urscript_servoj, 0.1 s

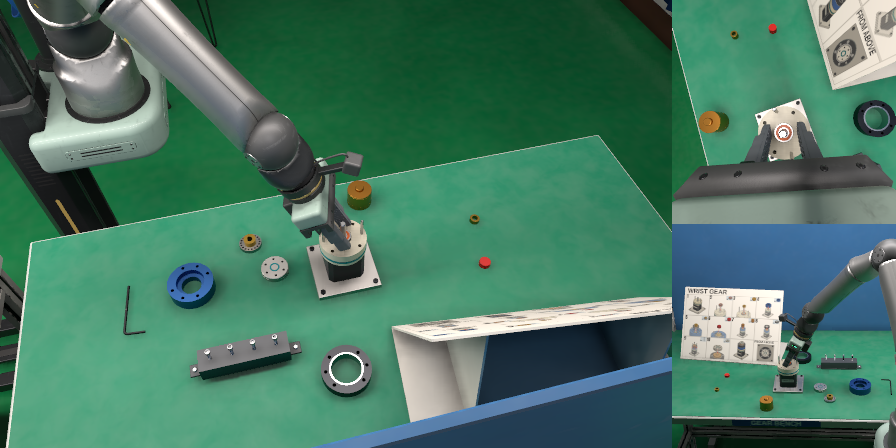R joints 80 38 31 107 -4 20 -40, 413 -439 107, 42 -11 -90, -25 -97 0, 36. Torso joints 522. Camera 291 -962 827, 13 60 -79, 97 -23 -2
servoj([1.3892, 0.6654, 0.5366, 1.8651, -0.0672, 0.3485, -0.6911])
rq_move(171)
set_torso([0.522])

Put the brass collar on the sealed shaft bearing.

servoj([1.3944, 0.6424, 0.5464, 1.8592, -0.0596, 0.3751, -0.6885])
